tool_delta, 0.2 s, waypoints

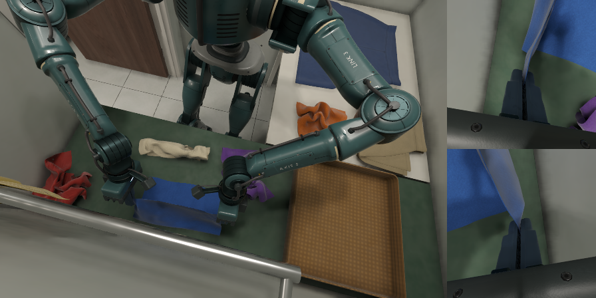R -245 626 73, -9 89 -44, -19 -45 -88, 2. L 32 629 22, -8 90 -43, 18 44 88, 2. Base. Camera 1530, 4 93 36, 100 -5 0

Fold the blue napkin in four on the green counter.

R499478500498500500498 L502522501501500500498 B500500500
